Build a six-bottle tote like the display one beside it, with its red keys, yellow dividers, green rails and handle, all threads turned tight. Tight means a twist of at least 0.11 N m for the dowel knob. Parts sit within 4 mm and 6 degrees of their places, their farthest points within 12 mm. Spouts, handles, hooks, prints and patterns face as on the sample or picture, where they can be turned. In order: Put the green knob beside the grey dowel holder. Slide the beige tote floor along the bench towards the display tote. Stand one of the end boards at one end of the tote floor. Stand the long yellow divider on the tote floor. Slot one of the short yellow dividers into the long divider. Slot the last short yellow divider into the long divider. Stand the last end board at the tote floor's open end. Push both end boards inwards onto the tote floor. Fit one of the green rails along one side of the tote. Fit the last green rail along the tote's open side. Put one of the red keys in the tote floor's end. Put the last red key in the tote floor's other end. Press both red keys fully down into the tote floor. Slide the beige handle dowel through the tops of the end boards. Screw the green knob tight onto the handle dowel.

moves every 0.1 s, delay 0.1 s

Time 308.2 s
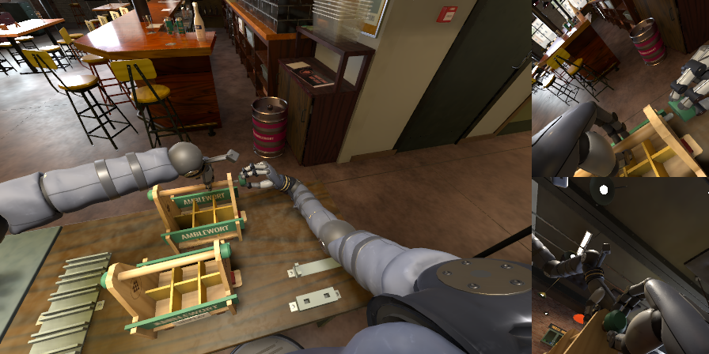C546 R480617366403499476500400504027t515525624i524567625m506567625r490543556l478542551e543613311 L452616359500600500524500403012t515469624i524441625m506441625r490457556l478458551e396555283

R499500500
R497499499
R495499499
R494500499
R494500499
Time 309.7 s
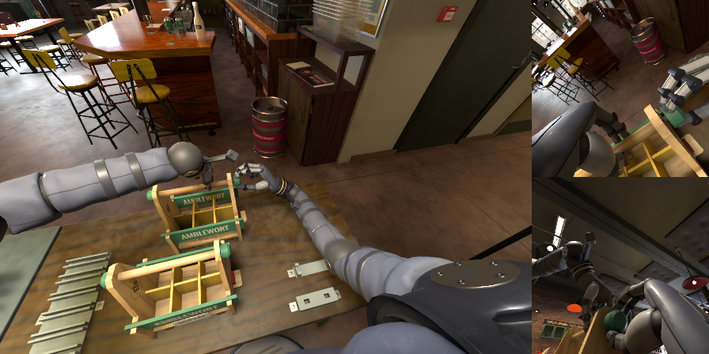C546 R476617365403501476490409539027t515525624i524568625m506567625r490543556l478542551e546620301 L451616359500600500524500403012t515468624i524441625m506441625r490457556l478458551e396555282

R500500500447501487500
R500501499447500487500
R500500499450501488500e561483504
R499499499455501489500
R499499499459500490500
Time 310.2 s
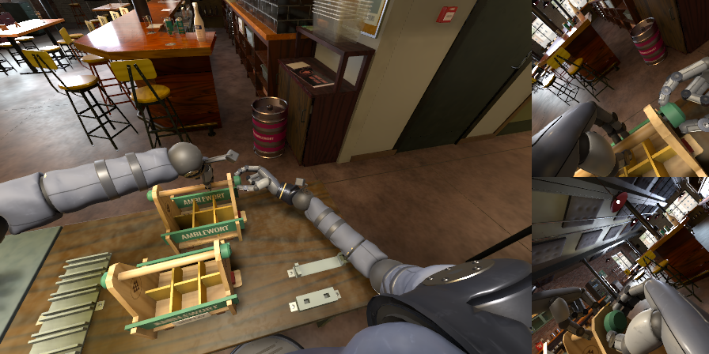C546 R476618365403501475476481595027t515525624i524567624m506567625r490543556l478542551e572623289 L451616359500600500524500403012t514468624i524441625m506441625r490457556l478458551e396555283

R499500500465500492500
R499501500469501493500
R499500499470500492500e519438544
R499500499470499492500
R500500500469500492500
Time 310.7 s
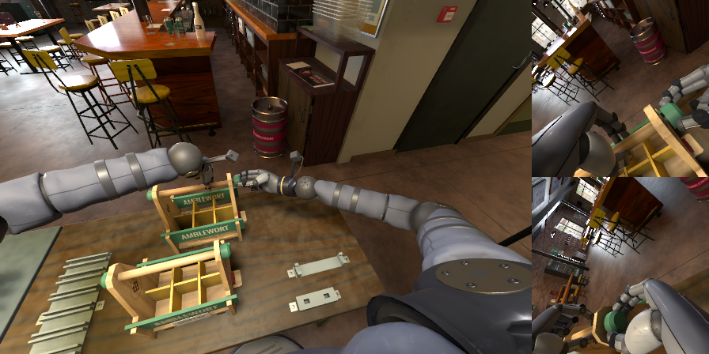C546 R476618364403500476478543588027t515525624i524567624m506567625r490543556l478542551e593595311 L451616359500600500524500403012t514469624i524441625m506441625r490457556l478458551e396555282

R500501500469500492500e496451528
R500501500466500491500
R500501500457499489500e487473518
R500500500450499487500
R500500500447500486500
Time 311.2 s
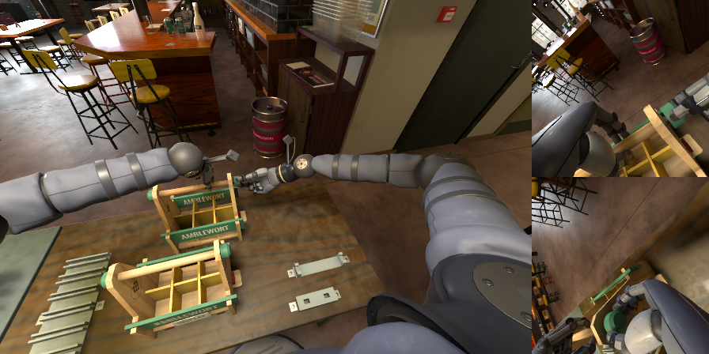C546 R476618365403499476490591540027t515525624i524567624m506567625r490543556l478542551e591571325 L452616359500600500524500403012t515468624i524441625m506441625r490457556l478458551e396555283

R499500500447500487500
R499500499447500487500
R499499500447499487500e458513513
R498499500447499488500e454527507
R498499499449500488500e450537502
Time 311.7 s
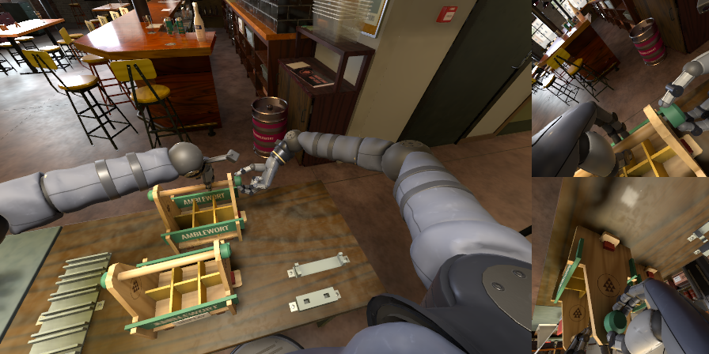C546 R476617365403501476514584447027t515525624i524567624m506567625r490543556l478542551e574569333 L452616359500600500524500403012t515468624i524441625m506441625r490457556l478458551e396555283

R499500499451500489500
R500501498456500490500
R499500498472500494500
R499500499
hold
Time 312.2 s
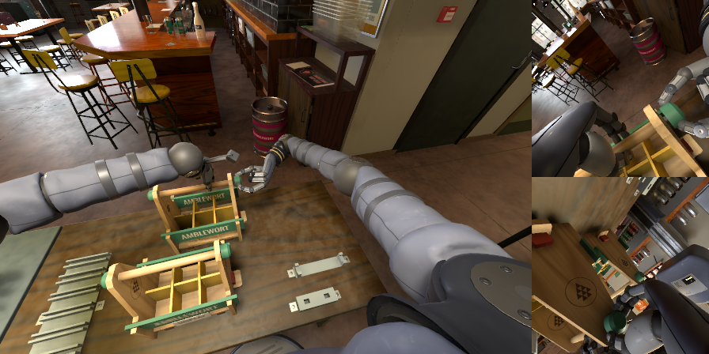C546 R476617364403501476524527407027t515525624i524568624m506567625r490543556l478542551e550581333 L452616359500600500524500403012t515469624i524441625m506441625r490457556l478458551e397555282

Rt501513497i498493499m500494498
Rt501510498i499495499m500495499
Rt500503500i500498500m500498500
R499500500t500499500i500501500m500501500
Rt500498500i500502500m500502500
